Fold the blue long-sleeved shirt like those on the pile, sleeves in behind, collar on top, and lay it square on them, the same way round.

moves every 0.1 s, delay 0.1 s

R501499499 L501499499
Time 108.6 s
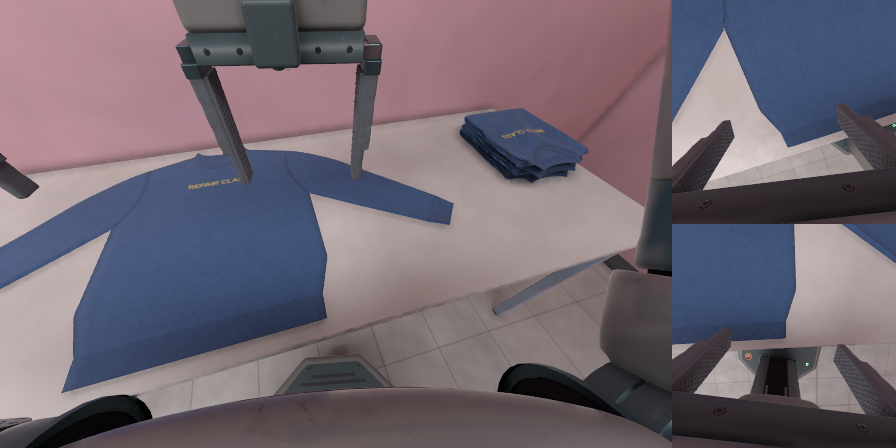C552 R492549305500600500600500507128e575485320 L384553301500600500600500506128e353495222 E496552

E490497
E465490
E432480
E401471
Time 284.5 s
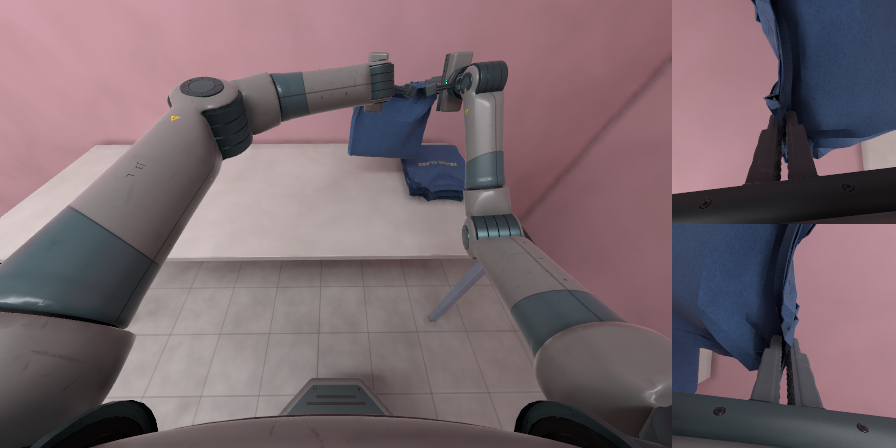C550 R576564449491532594497405532007e589600324 L532564449511531594496595469007e453541337 E500549

B537438500
B536439500
B534441500
B532445501
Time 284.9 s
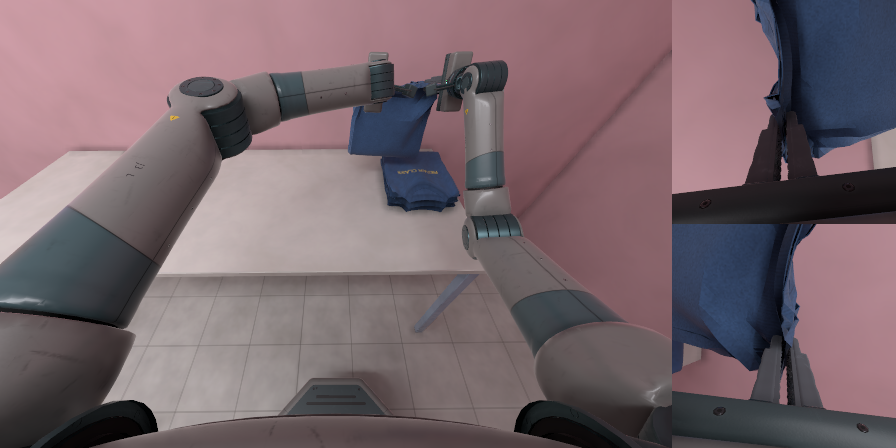C550 R576564449491532594497405532007e589600324 L532564448511531594496595469007e453541337 E500549

B531449500
B528453500
B525457500
B522463501
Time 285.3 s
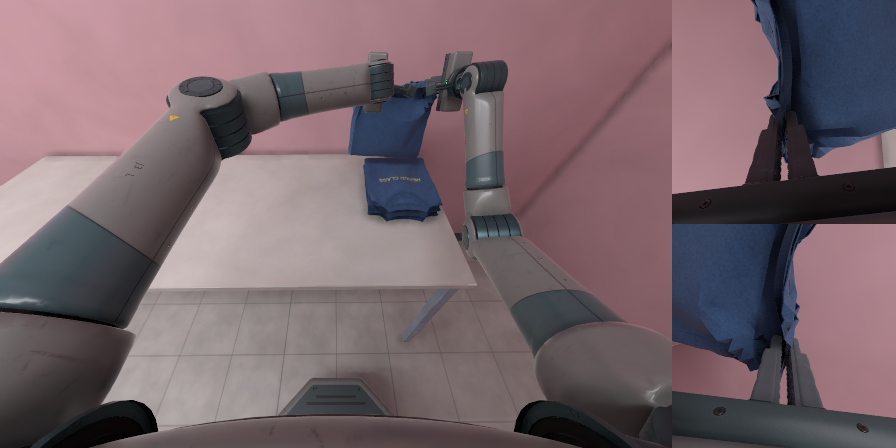C550 R576564449491532594497405532007e589600323 L532564448511531594496595469007e452541337 E500549

B519469500
B515475500
B511481500
B507487500
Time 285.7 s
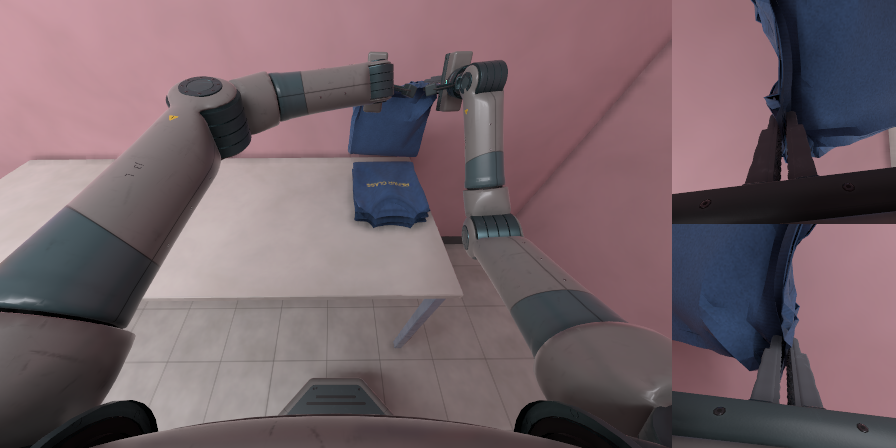C550 R575564449491532594498405532007e588600323 L532564448511531594496595469007e452541337 E500549

hold
hold
hold
hold
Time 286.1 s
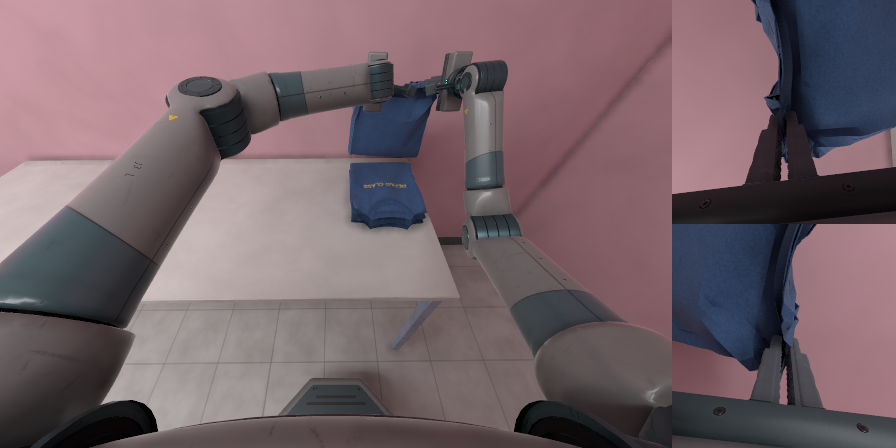C550 R576563449491531594497405531007e589600324 L532564448511531594496595469007e452541337 E500549

hold
hold
hold
hold
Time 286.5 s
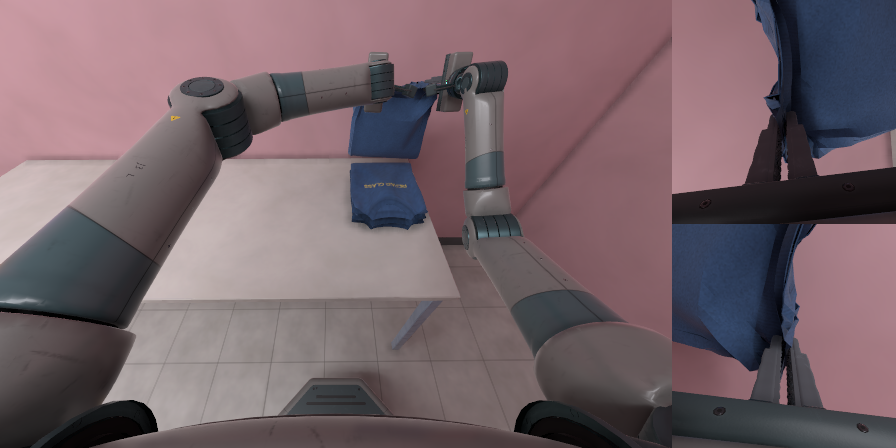C550 R576564449491532594498405532007e589600324 L532564449511531594496595469007e453541337 E500549

hold
hold
hold
hold
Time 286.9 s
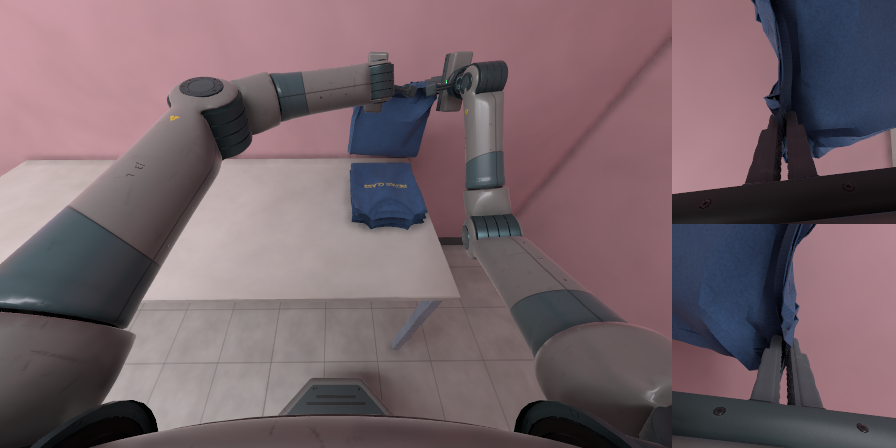C550 R576564449491532594497405531007e589600324 L532564449511531594496595469007e453541337 E500549

hold
E492493
L498498498 E472475
E451455
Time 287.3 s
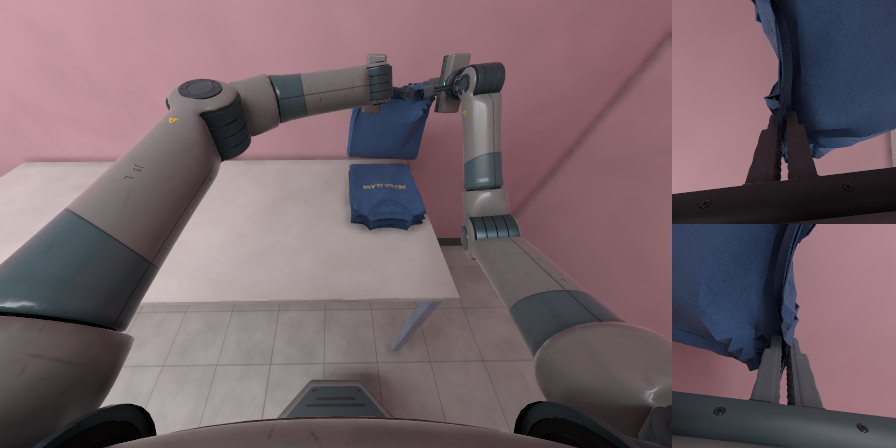C548 R569564451488532594496405531007e586601326 L525564449508531595497595469007e450542335 E498547

E442446
E454457
hold
hold
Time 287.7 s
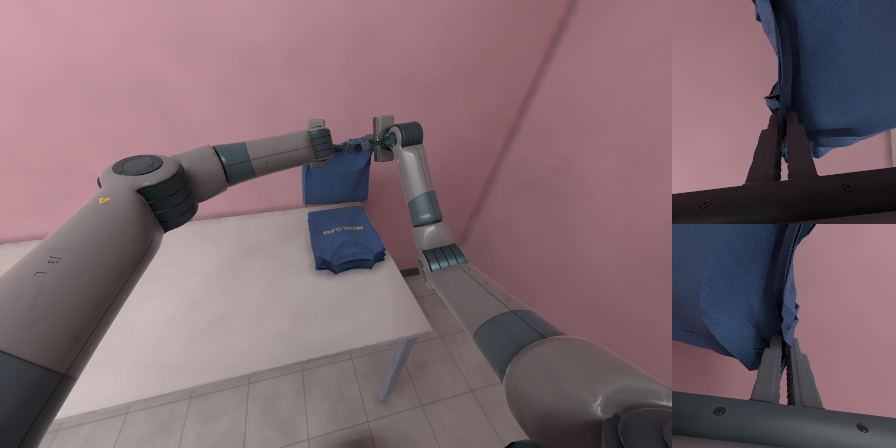C537 R522569458469532590490405530007e565605339 L480569447489531594504595469007e429546321 E487536

hold
hold
hold
hold
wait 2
